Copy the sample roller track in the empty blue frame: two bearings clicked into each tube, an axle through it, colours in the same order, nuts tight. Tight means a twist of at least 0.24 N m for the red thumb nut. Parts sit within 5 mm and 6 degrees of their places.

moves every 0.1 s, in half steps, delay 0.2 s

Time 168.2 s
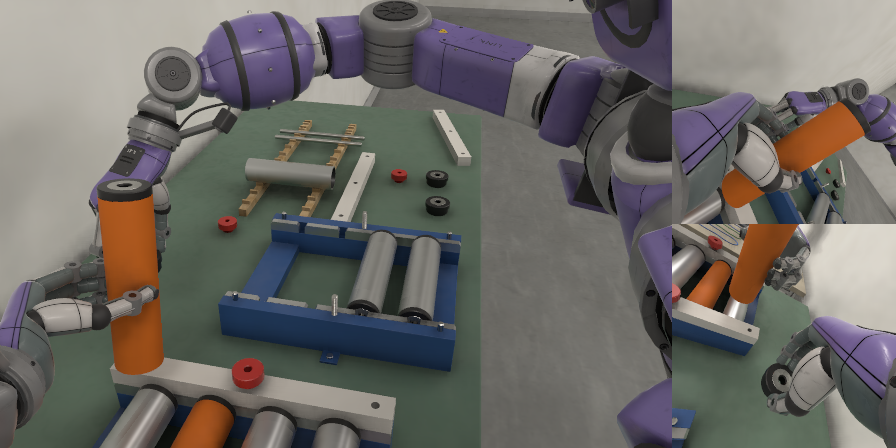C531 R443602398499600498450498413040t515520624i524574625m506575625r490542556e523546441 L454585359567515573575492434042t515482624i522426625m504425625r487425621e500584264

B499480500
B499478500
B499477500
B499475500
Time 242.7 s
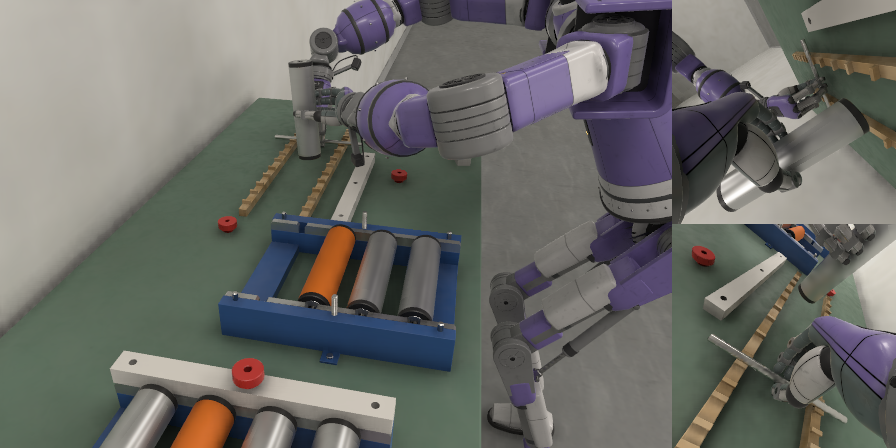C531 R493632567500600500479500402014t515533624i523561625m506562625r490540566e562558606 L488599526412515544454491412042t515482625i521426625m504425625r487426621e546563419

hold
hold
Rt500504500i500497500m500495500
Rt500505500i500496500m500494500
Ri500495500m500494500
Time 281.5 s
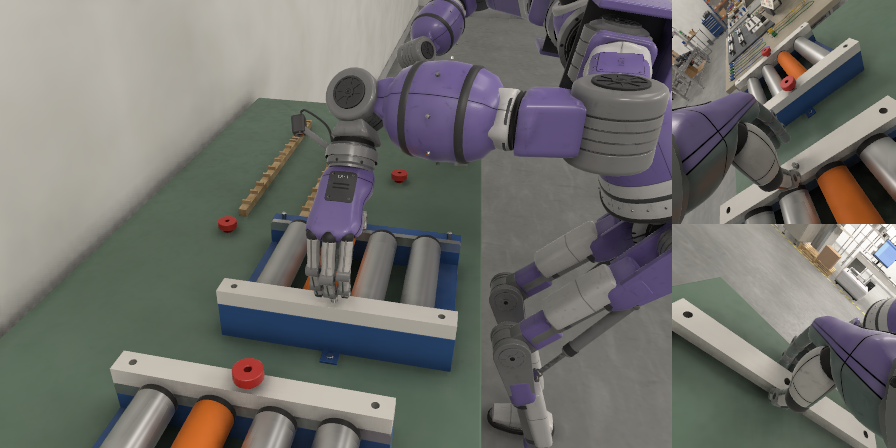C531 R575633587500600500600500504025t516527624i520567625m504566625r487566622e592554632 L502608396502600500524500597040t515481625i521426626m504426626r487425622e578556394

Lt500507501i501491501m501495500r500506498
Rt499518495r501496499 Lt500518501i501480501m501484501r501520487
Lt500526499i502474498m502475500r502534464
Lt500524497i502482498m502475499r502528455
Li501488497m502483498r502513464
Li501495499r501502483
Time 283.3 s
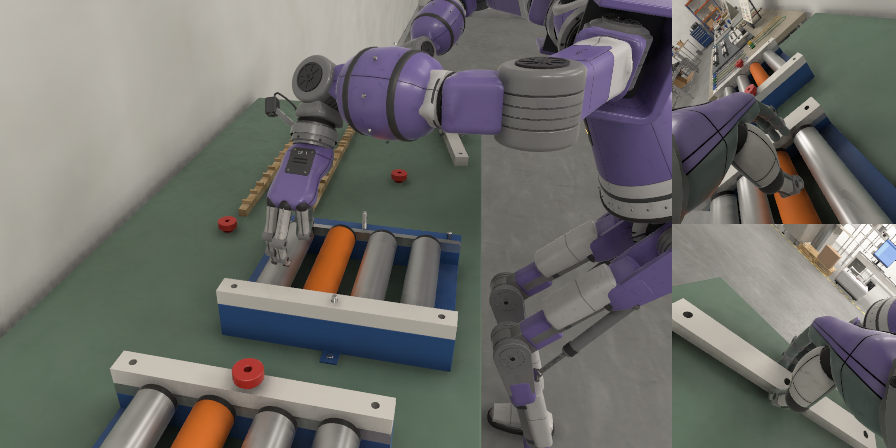C531 R575633587500600500600500504025t515526624i520567625m504566625r488565622e592554632 L486610420502600500532499595054t515486624i524418625m507417625r490459566e558554405

L436522601501512502500t500493499i499505499m500503499r500500498e434504580
L436524601501512502500t500500499i500501500m500501500r500501500e439506587
L436524601499510503500t500494500i500504500m500504500r500500499e445512595
L438524596501510502500t500502501i500500501m500501501r500500501e455518595
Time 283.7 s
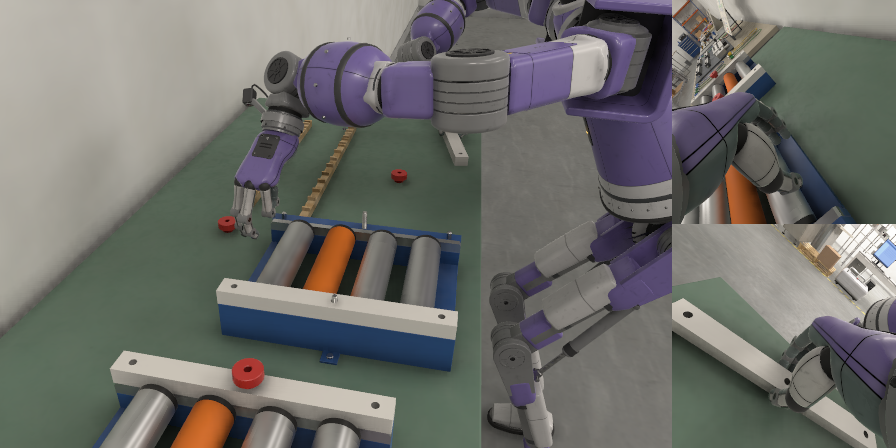C531 R575633587500600500600500504025t515526624i520567625m504566625r488565622e592554632 L471615445502600500541499591044t515482624i523423625m507422625r490459565e539555427

L445526586501510502500e466518590
L457522568499508503500m500499500
L466518553499506503500
L478512531501504502500
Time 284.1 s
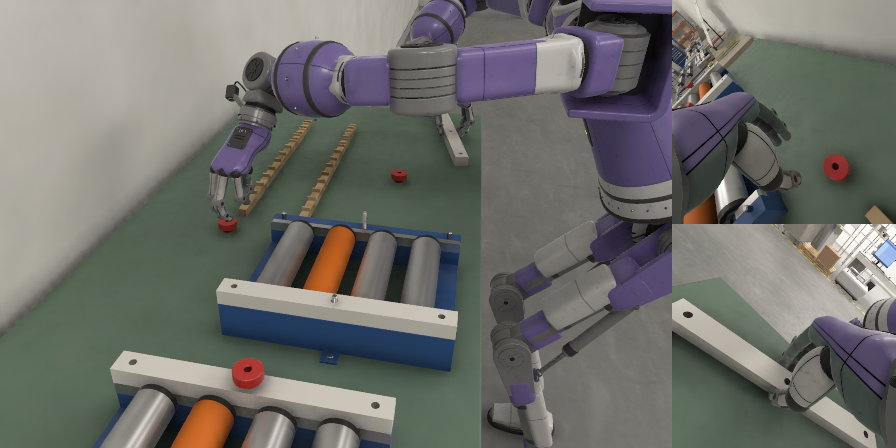C531 R575633587500600500600500504025t515526624i520567625m504566625r488565622e592554632 L459620463501600500547499588044t515482625i523423626m507423626r490460566e532558443

L490506513
Rt498518495i500490498m501495499
hold
hold
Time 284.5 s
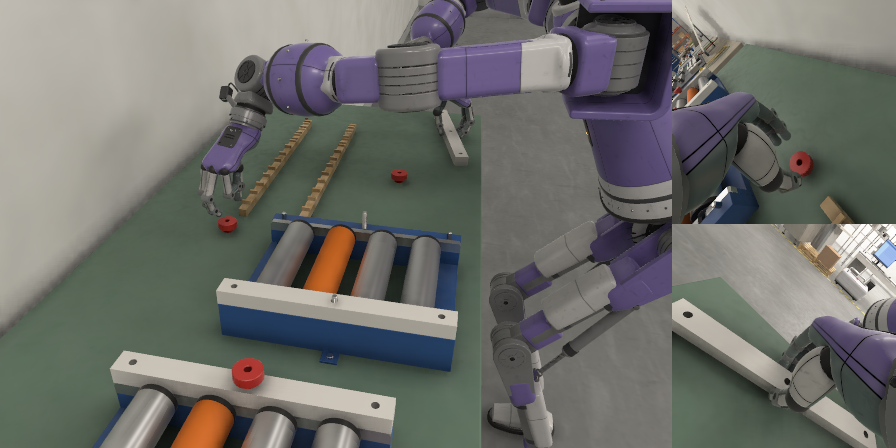C531 R575633587500600500600500504025t515526624i520567625m504566625r488565622e592554632 L454623471501600500550500587045t515483625i523423626m507423625r490460566e530561453

L500508500
L500518500
L500528500
L499530498501500502500
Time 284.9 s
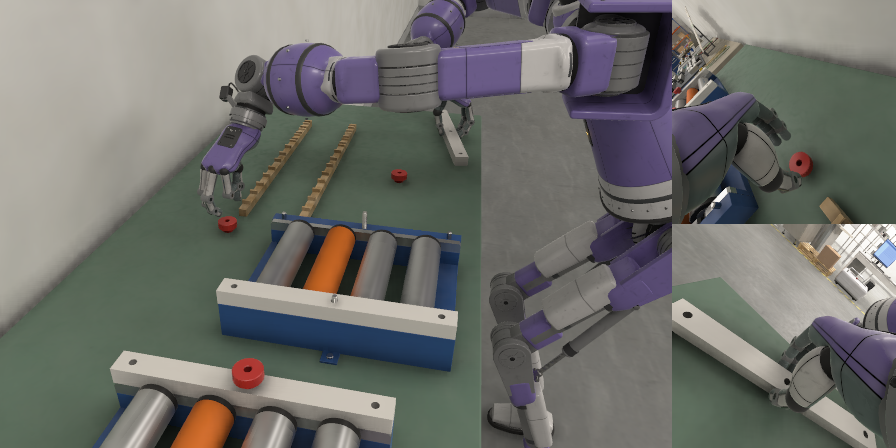C531 R575633587500600500600500504025t515526624i521566625m504566625r488565622e592554632 L454623471500600500550500587045t515483625i523423626m507423625r490460566e530561453

L499528498
L500526500t500497500i500503500m500503500
L500522500t500495499i500503499m500502500
L500516500t500491498i500505499m500504499r500500498
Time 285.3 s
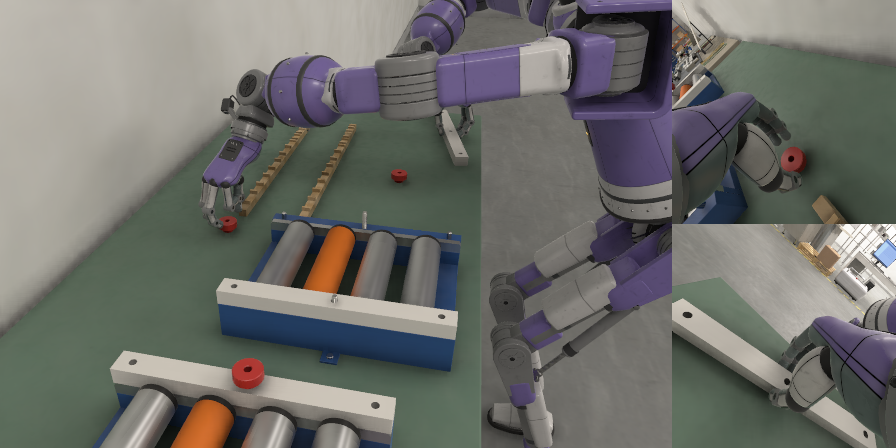C531 R575633587500600500600500504025t515526624i521566625m504566625r488565622e592554632 L454629471500600500550500587045t515483625i523423626m507423625r490460566e530565454

Lt500499500i500501500m500501500r499500500
Lm500501500r500500501
hold
hold
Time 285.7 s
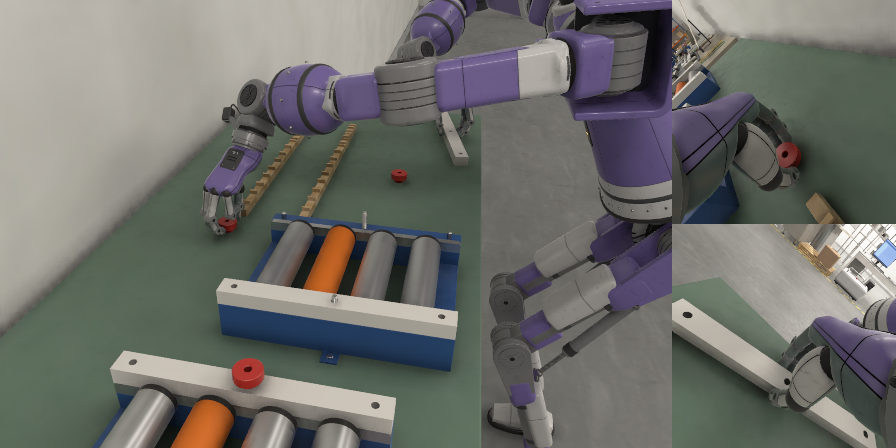C531 R575633587500600500600500504025t515526624i521566625m504566625r488565622e592554632 L454633471500600500550500587036t515478624i523427625m506426625r490460565e530567455

Lt500497500i500503500m500502500
Lt500495500i500506500m500504500
Lt500495500m500504500
Lt500495500i500506500m500504500
Lt500501500i500501500m500504501
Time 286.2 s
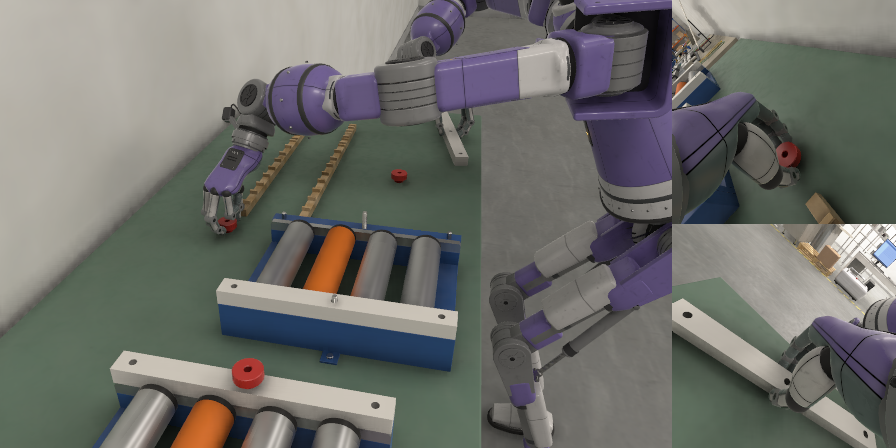C531 R575633587500600500600500504025t515526624i521566625m504566625r488565622e592554632 L454633471500600500550500587031t515476625i523430626m506429625r490460566e530566455

Lm500505500
Lt500495499i500504499m500501499r500500499
Lt501488498i500506499m500501499r500500497
Lt501489498i500505499m500500499
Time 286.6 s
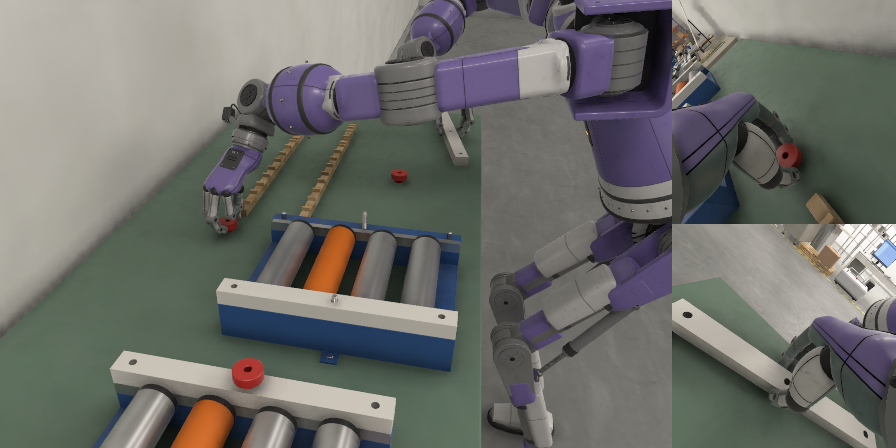C531 R575633587500600500600500504025t515526624i521566625m504566625r488565622e592554632 L454633471500600500550500587030t515477625i524432626m506433626r490460566e530566455

Lt501490498m500503499r500500497
Lt501490498i499506499r500500497
Lr500500497
Lr500500497
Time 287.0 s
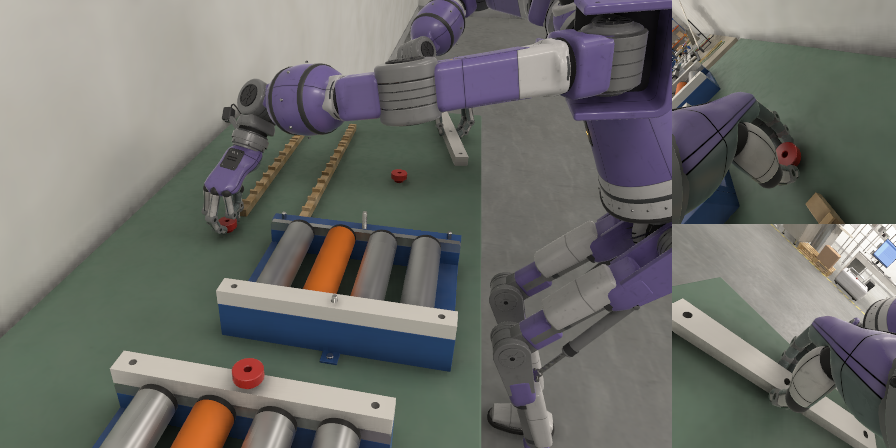C531 R575633587500600500600500504025t515526624i521566625m504566625r488565622e592554632 L454633471500600500550500587027t515474624i524433626m507431625r490460562e530566455

R500498500 L500498500t502490498i499507498m499504499r500500497
R500482500 L500484500t502489498
R500462500 L500464500r500499498
R500438500 L500438500t502488497r500499498e498464490
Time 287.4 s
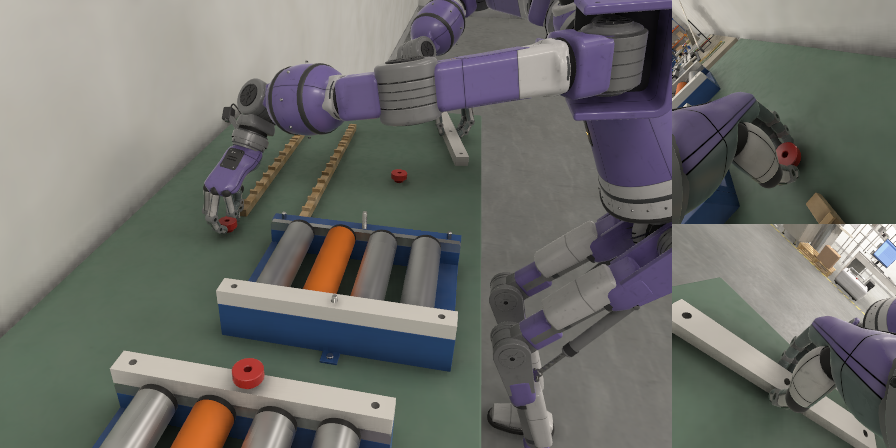C531 R575632587500600500600500504025t515526624i521566625m504566625r488566622e592554632 L454632471500600500550500587027t515474625i524433626m506432625r490460559e530566455

R500420500 L500422500e498454490
R500412500 L500416500r499499499
R500414500e516466502 L500418500i498508498m500504498
R500426500e513466501 L500428500r500499499
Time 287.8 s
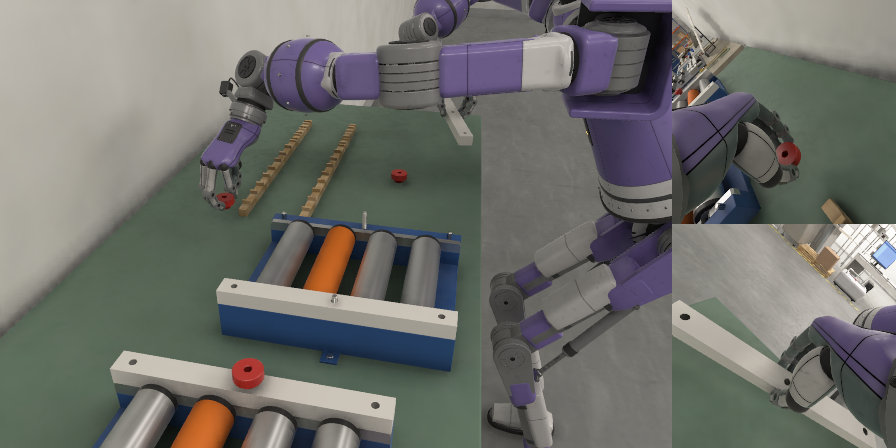C531 R575615587500600500600500504025t514526624i521566625m504566625r488566622e596547633 L454616471499600500550500587027t515474624i524433626m506432625r490458557e530557452

R498440501 L500440500
R500468500 L501468497t501488497
R500488500 Lt501487497r500499500
Li499509498
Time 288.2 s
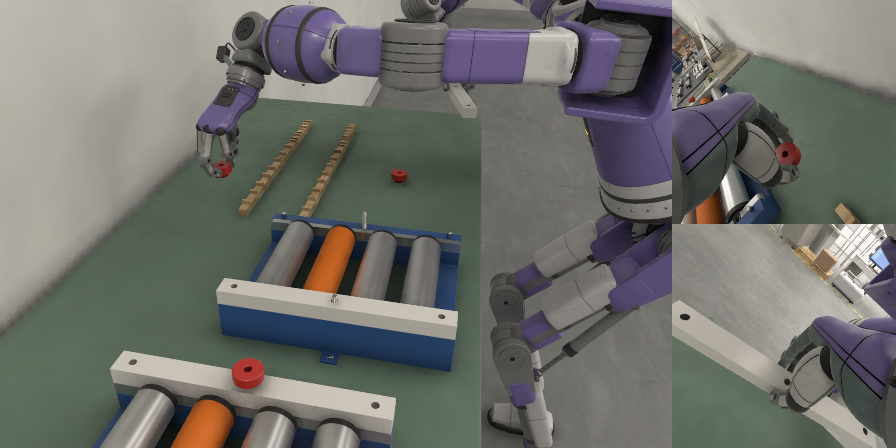C531 R575603587500600500600500504025t514526624i521566625m504566625r488566622e598543633 L454604471499600501550500587027t515474624i524433626m506432624r490457556e530552451

hold
hold
B500501500
B499504500
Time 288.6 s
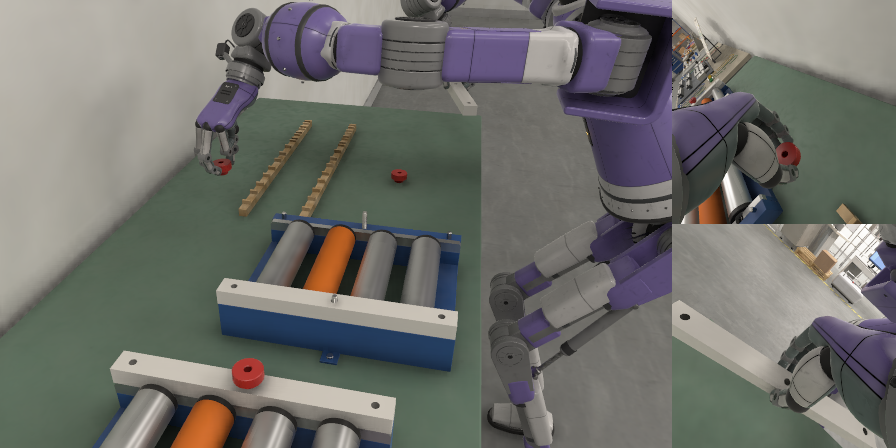C531 R575603587500600500600500504025t514526624i521566625m504566625r488566622e599542633 L454604471500600500550500587027t515474624i524433626m506432625r490457556e530552451

L500500500 B499507500
B499511500
Rt500519494m500495498 B499514500
B498516500
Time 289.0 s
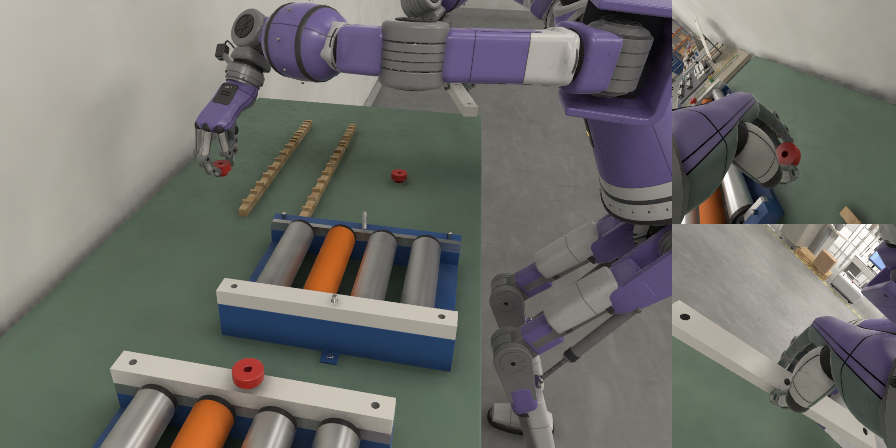C531 R575603584500600500600500504025t514526624i521566625m504566625r488566622e598542631 L454604468500600500550500587027t515474624i524433626m506432625r490457556e530552448

B498518500
B497521500
B497524500
B497526500
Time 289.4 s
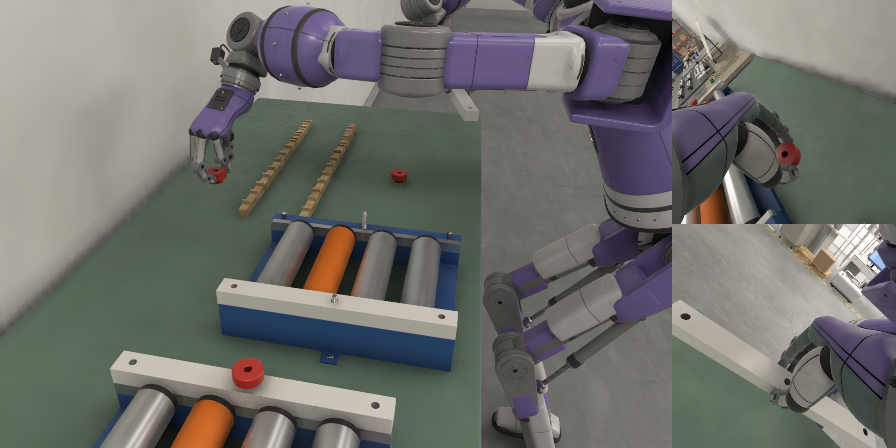C531 R574603578500600500600500504025t515526624i521566625m504566625r488566622e598542625 L453604462500600500550500587027t515474624i524433626m506432625r490457556e529552443

B497528500
B497530500
B496532501
B496534501
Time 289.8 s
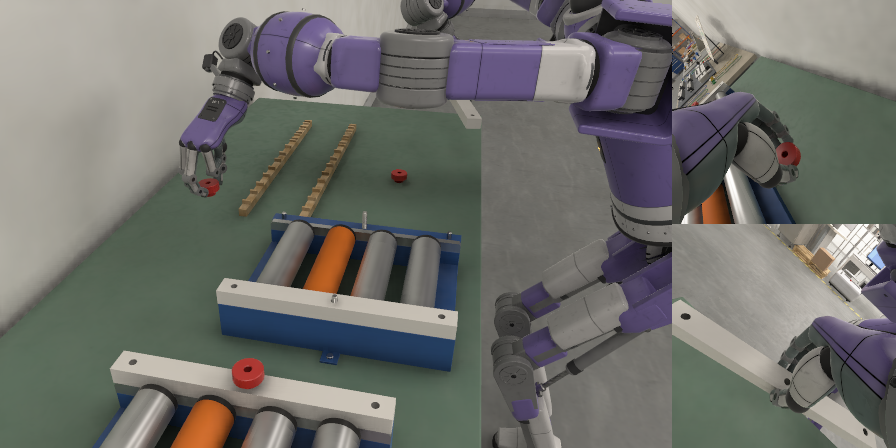C531 R573603564500600500600500504025t515526624i521566625m504566625r488566622e596542610 L452604448500600500550500587027t515474624i524433626m506432625r490457556e528552428

B496536500
B496536500
B496536500
B496538500
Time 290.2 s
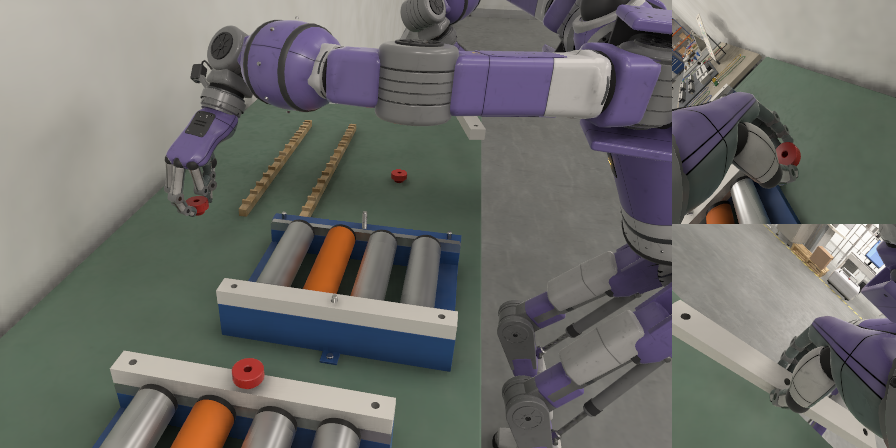C531 R572603550500600500600500504025t515526624i521566625m504566625r488566622e595542598 L451604434500600501550500587027t515474624i524433626m506432625r490457556e527552416

Rt501518495 B496538500
B495538500
B495539500
B495540500
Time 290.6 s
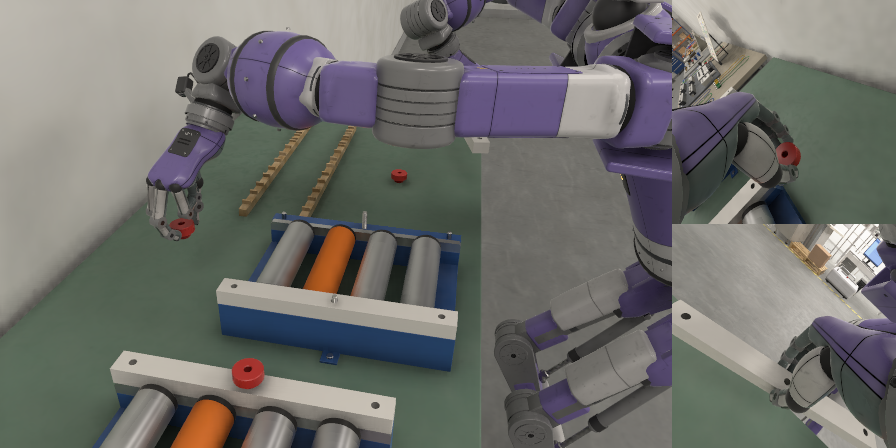C531 R570603531500600500600500504025t515526624i521566625m504566625r488566622e594542578 L449604415500600501550500587027t515474624i524433626m506432625r490457556e526552395

B496539501
B496538501
B496537500
B496536500
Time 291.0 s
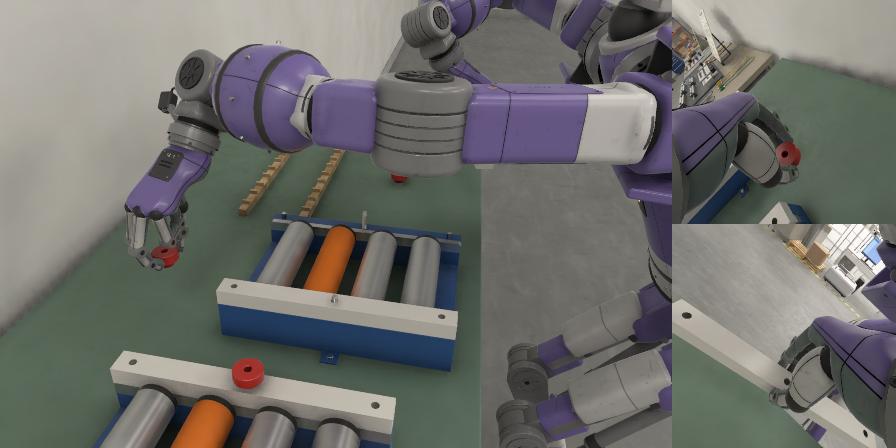C531 R569603516500600500600500504025t515526624i521566625m504566625r488566622e592542565 L448604400500600500550500587027t515474624i524433626m506432625r490457556e525552382

B496535500
B496534500
B496532500
Lt503487497i498510497m501504499 B497530500
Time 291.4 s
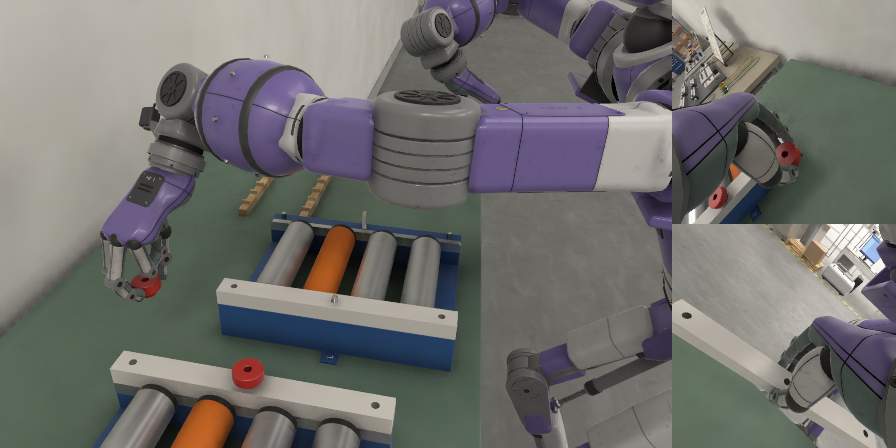C531 R567603500500600500600500504025t515526624i521566625m504566625r488566622e591542549 L447604384500600501550500587027t515474624i524433626m506432625r490457556e523552366

B497527500
B497525500
B497523500
B498521500
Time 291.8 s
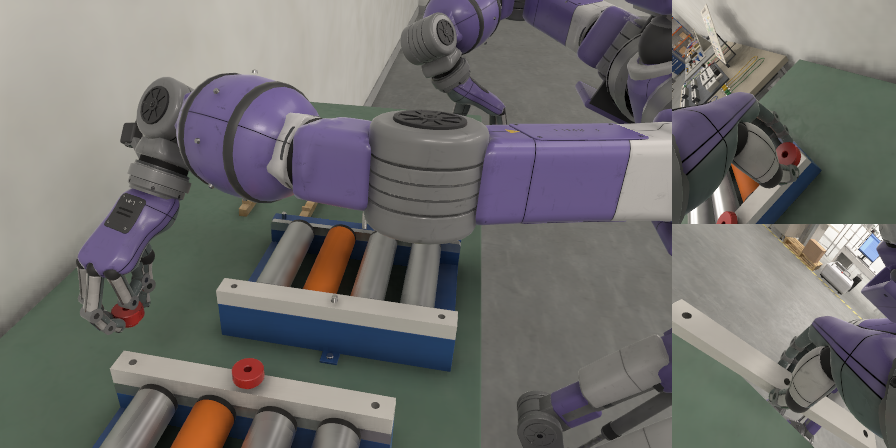C531 R566603486500600500600500504025t515526624i521566625m504566625r488566622e590542533 L446604370500600501550500587027t515474624i523433626m507432625r490457556e522552350

B498518500
B498515500
B499512500
B499509500
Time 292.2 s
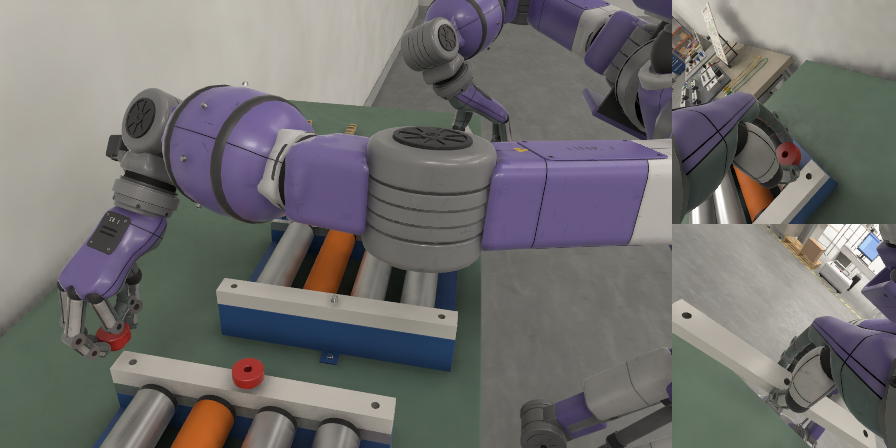C531 R565603478500600500600500504025t515526624i521566625m504566625r488566622e589542524 L445604361500600501550500587027t515474624i523433626m507432625r490457556e521552342

B499506500
hold
hold
Lt501487497
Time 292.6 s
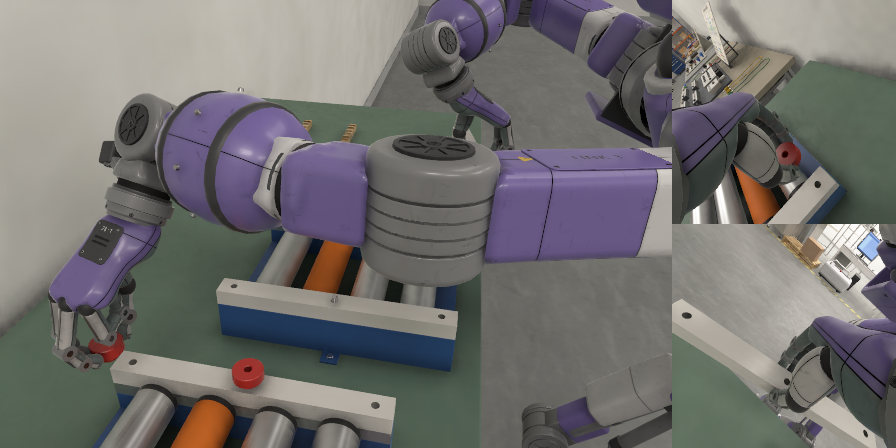C531 R565603475500600500600500504025t515526624i521566625m504566625r488566622e589542521 L445604359500600501550500587027t515474624i523433626m507432625r490457556e521552339

hold
hold
R482506493500484500500
R459512485500468500500t499518495
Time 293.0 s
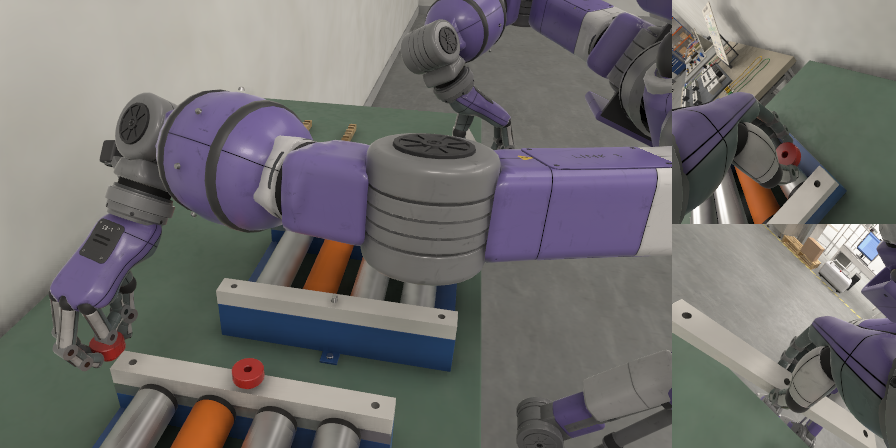C531 R565603475500600500600500504025t515526624i521566625m504566625r488566622e589542522 L445604359500600500550500587027t515474624i523433626m507432625r490457556e521552339

R440516475500454500500
R429518471500446500500e414490445
R426514468500442500500e419474437
R421510466500440500500e423462426
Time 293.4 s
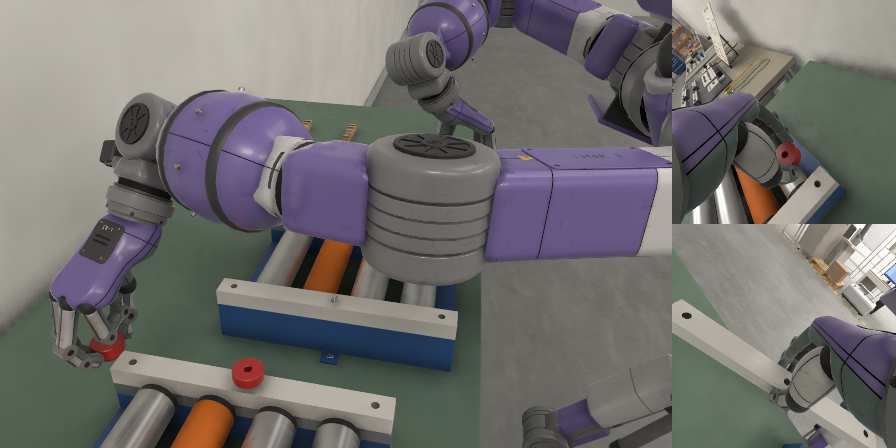C531 R553606471501600500594499535025t515526624i521566625m504566625r488565622e573541513 L445604359500600500550500587027t515474624i523433626m507432625r490457556e521552339

R419506463501440502500e434464426
R418502461499438503500e444476430
R418498459499438503500e453476429
R420494460501442502500e463472433
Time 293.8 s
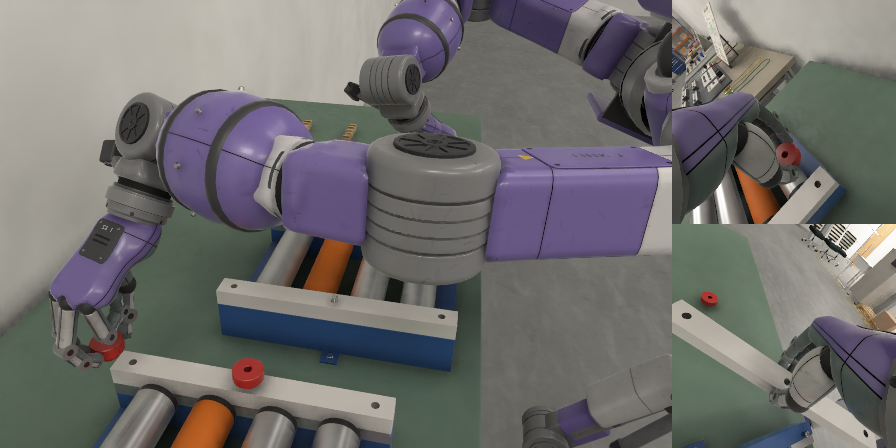C531 R536608463501600500568499574025t515526624i521566625m504566625r488565622e558534497 L445604359500600500550500587027t515474624i523433626m507432625r490457556e521552339

R425492460501446502500e469484442
R432492463500452500500e476494454
R449504472498462501500e482502467
R464514481499472503500
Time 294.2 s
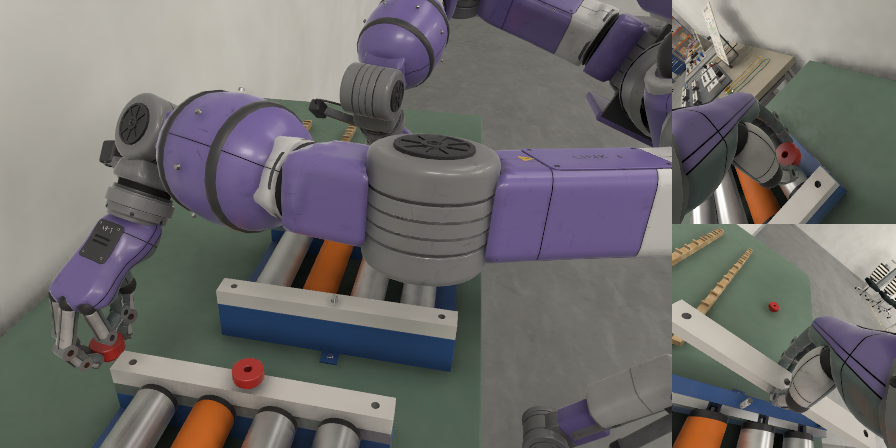C531 R519607454501600500533499594025t515526624i521566625m504566625r488565622e551531484 L445604359500600500550500587027t515474624i523433626m507432625r490457556e521552339

R480512489
R494504496501496502500
hold
hold
